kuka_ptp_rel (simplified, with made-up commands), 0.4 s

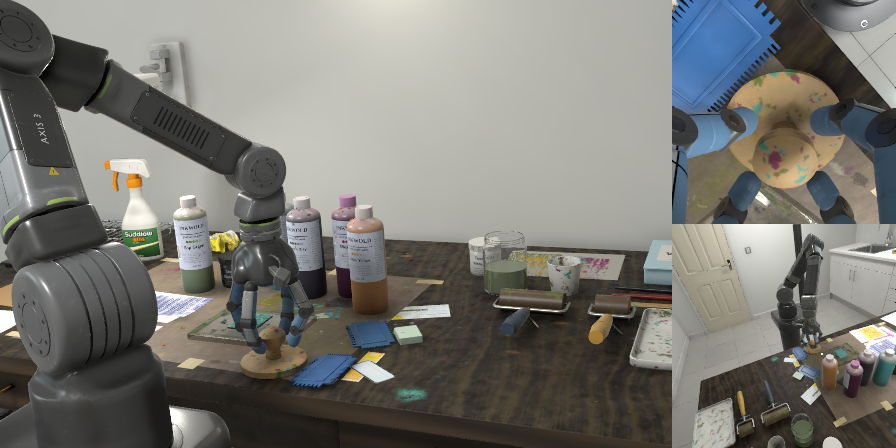R joints -68 36 -78 127 -135 -54 52, 389 -1 50, 0 0 -100, 1 100 0, 53, tips 0 -34 147, 34 0 147, 0 34 147, -35 0 147. Camera -646 -629 532, 87 42 -26, 42 -90 -8

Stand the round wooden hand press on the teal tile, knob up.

GRIP(37.5)
SET_thumb({thumb_x 0.0, thumb_y 8.7, thumb_z 0.7})
SET_index({index_x -8.5, index_y 0.0, index_z 0.0})
SET_middle({middle_x 0.0, middle_y -8.5, middle_z 0.0})
SET_ring({ring_x 6.9, ring_y 0.0, ring_z 0.0})
